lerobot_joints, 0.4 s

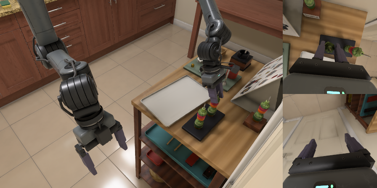R joints -4 -3 8 115 16 -91 -25, 456 -309 233, 34 0 -94, 0 100 0, 94. L joints 28 40 -58 93 -40 -53 -82, 500 213 127, 42 1 -91, 2 -100 0, 33. Torso joints 770. Base. Camera 725 -443 760, -51 49 -71, 69 72 0
{"right_j1.pos": -3.9, "right_j2.pos": -3.3, "right_j3.pos": 8.4, "right_j4.pos": 115.1, "right_j5.pos": 16.2, "right_j6.pos": -91.5, "right_j7.pos": -25.2, "right_grip.pos": 100, "left_j1.pos": 28.5, "left_j2.pos": 40.1, "left_j3.pos": -57.6, "left_j4.pos": 93.0, "left_j5.pos": -40.5, "left_j6.pos": -52.7, "left_j7.pos": -81.8, "left_grip.pos": 36, "t1.pos": 769.9, "forward.pos": 0.0, "left.pos": 0.0, "turn_left.pos": 0.0}

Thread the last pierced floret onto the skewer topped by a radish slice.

{"right_j1.pos": -3.9, "right_j2.pos": -3.3, "right_j3.pos": 8.4, "right_j4.pos": 115.1, "right_j5.pos": 16.2, "right_j6.pos": -91.5, "right_j7.pos": -25.2, "right_grip.pos": 100, "left_j1.pos": 28.5, "left_j2.pos": 40.1, "left_j3.pos": -57.8, "left_j4.pos": 92.8, "left_j5.pos": -40.0, "left_j6.pos": -52.5, "left_j7.pos": -82.0, "left_grip.pos": 47, "t1.pos": 769.9, "forward.pos": 0.0, "left.pos": 0.2, "turn_left.pos": 0.0}
